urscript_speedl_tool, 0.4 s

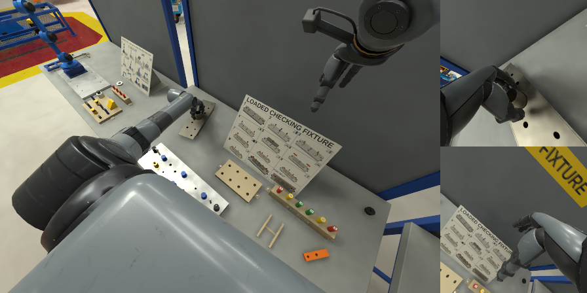R 243 240 314, 0 100 0, 55 0 83, 96, tips 17 -13 122, 29 106 123, 6 107 125, -18 107 121. L -134 680 679, 0 100 0, -51 0 -86, 51, tips 17 -13 123, 27 -80 125, 6 -81 125, -13 -40 66. Base. Camera 727, 0 83 55, 100 0 0

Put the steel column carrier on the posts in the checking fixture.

speedl(in_tool([0.000, 0.000, 0.000, 0.00, 0.00, 0.00]), a=5) # right
rq_move(0) # right
set_thumb([0.000, 0.000, 0.000]) # right
set_index([0.000, 0.000, 0.000]) # right
set_middle([0.000, 0.000, 0.000]) # right
set_ring([0.000, 0.000, 0.000]) # right
speedl(in_tool([0.000, 0.000, 0.000, 0.00, 0.00, 0.00]), a=5) # left
rq_move(215) # left
set_thumb([0.000, -0.025, 0.000]) # left
set_index([-0.001, 0.029, 0.000]) # left
set_middle([0.000, 0.020, 0.000]) # left
set_ring([0.000, 0.000, 0.000]) # left
set_base([0.000, 0.000, 0.000])
